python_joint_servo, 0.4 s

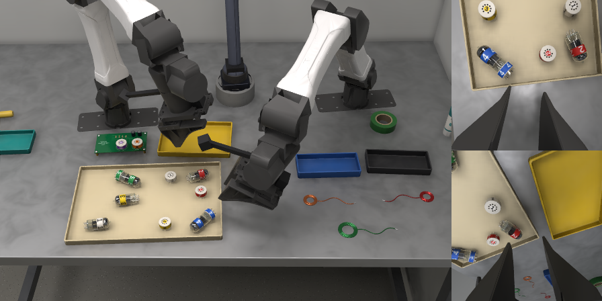R joints 36 -10 117 61 77 -35, 247 -147 100, 3 29 -96, -96 29 6, 39. L joints 36 37 75 60 68 106, 380 -59 66, -13 -38 -92, -93 36 -2, 39. Camera 1167 -111 955, -71 5 -70, 9 100 -2
right.servo_j([0.629, -0.168, 2.047, 1.062, 1.346, -0.617])
right.gripper.move(0.039)
left.servo_j([0.625, 0.652, 1.308, 1.052, 1.179, 1.847])
left.gripper.move(0.039)

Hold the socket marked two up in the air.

right.servo_j([0.709, -0.308, 2.138, 1.064, 1.368, -1.031])
left.servo_j([0.704, 0.659, 1.326, 1.024, 1.171, 1.848])
